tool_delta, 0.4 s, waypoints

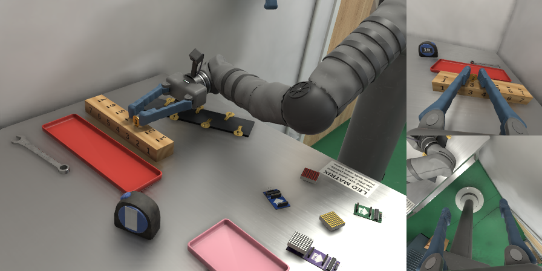R 168 267 1084, 0 100 0, -33 0 94, 124. L -97 457 767, -69 10 -72, -72 -3 69, 20. Camera 517, 5 55 84, 100 -9 0

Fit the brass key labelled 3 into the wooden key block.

L501500500500500500532
